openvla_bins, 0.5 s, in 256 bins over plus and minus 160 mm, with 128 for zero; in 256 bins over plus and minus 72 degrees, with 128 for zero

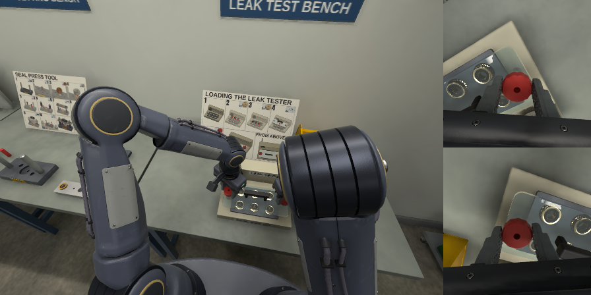R 228 188 668, 1 68 74, -97 17 -15, 39. L 27 163 692, 0 68 74, -71 -51 47, 39. Base. Camera 702, 0 -68 -74

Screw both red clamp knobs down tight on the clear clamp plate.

129 127 128 129 129 128 130 129 128 128 128 129 129 130 128 128 128
